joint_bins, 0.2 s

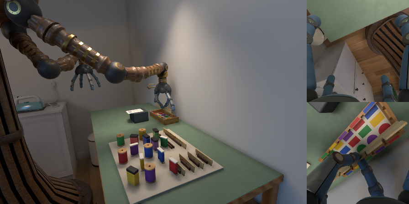R joints 40 49 -59 66 40 -96 31, 785 -386 96, -1 0 -100, 94 -34 -1, 0, tips 0 -7 178, 141 0 160, 0 10 178, -140 0 161. L joints -85 58 95 137 -64 -110 41, 447 139 252, 0 0 -100, 0 -100 0, 195, tips 0 110 179, 110 0 179, 0 -110 179, -110 0 179. Torso joints 456. Base. Camera -55 -1157 409, 67 70 -24, 71 -70 -5

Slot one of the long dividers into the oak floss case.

126 126 128 123 126 133 127 0 128 128 128 128 128 128 128 128 128 128 128 128 128 128 128 128 128 128 128 255 128 128 128 128 128 128 128 128 128 128 128 128 128 128 128 128
